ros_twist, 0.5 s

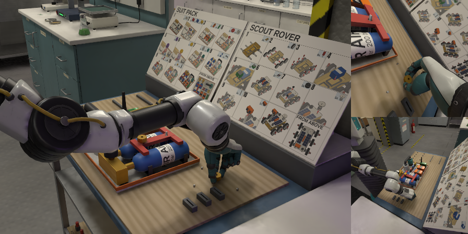R 501 -560 5, 0 0 -100, 100 1 0, 18, tips 15 29 124, 24 61 125, 7 63 125, -10 40 65, -22 40 58. Base. Camera -265 -833 535, 81 41 -42, 45 -89 0

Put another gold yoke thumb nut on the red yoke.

twist: {linear: {x: 0.000, y: -0.001, z: 0.057}, angular: {x: 0.00, y: 0.00, z: 0.00}}
gripper: {position: 0.002}
thumb: {thumb_x: -0.001, thumb_y: 0.007, thumb_z: -0.003}
index: {index_x: 0.001, index_y: -0.004, index_z: -0.002}
middle: {middle_x: -0.001, middle_y: -0.006, middle_z: -0.002}
ring: {ring_x: 0.000, ring_y: 0.000, ring_z: -0.008}
little: {little_x: 0.001, little_y: 0.000, little_z: -0.006}
cmd_vel: {linear: {x: 0.000, y: 0.000}, angular: {z: 0.000}}
